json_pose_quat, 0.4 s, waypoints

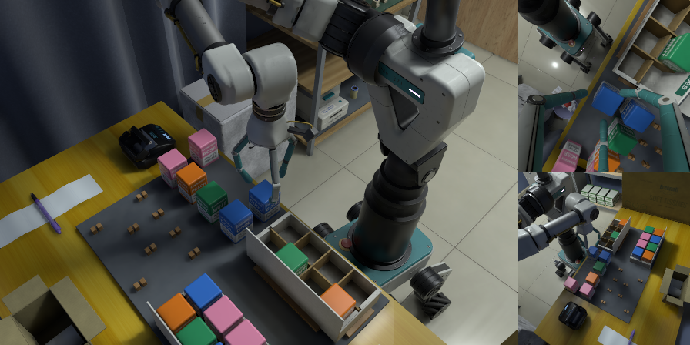R 372 -78 101, 0 0 -100, 99 17 0, 69, tips 0 -41 199, 35 20 199, -35 20 199. Base. Camera 708 423 822, -35 -56 -75, -84 54 -1
{"arm": {"position": [0.372, -0.078, 0.101], "rotation": [0.001, 0.643, 0.766, -0.001], "gripper": 0.069, "thumb": [0.000, -0.041, 0.199], "index": [0.035, 0.020, 0.199], "middle": [-0.035, 0.020, 0.199]}, "base": [0.000, 0.000, 0.000]}

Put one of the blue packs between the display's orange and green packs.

{"arm": {"position": [0.372, -0.077, 0.083], "rotation": [0.001, 0.644, 0.765, -0.001], "thumb": [0.000, -0.040, 0.199], "index": [0.036, 0.021, 0.199], "middle": [-0.036, 0.020, 0.199]}}
